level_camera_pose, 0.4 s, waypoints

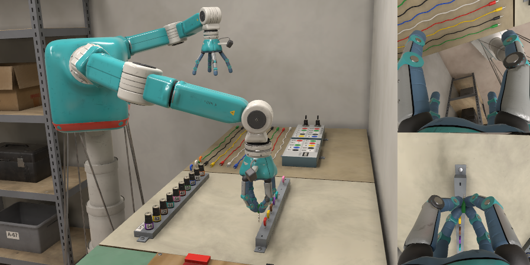R 121 404 927, 0 100 -1, -46 1 89, 6, tips 0 -10 122, 9 0 122, 0 10 122, -10 0 122. L 47 157 1711, 0 100 0, 13 0 -99, 126, tips 0 73 123, 73 0 123, 0 -73 123, -73 0 123. Base. Camera 498, -1 23 97, 100 5 0
R530601482500600499454501589006t500500500i500500500m500500500r500500500 L512539678500600500513500401126t500500500i500500500m500500500r500500500 B500500500

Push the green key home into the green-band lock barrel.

R519594503499600499454500589000t500509495i486500491m500486491r515500491
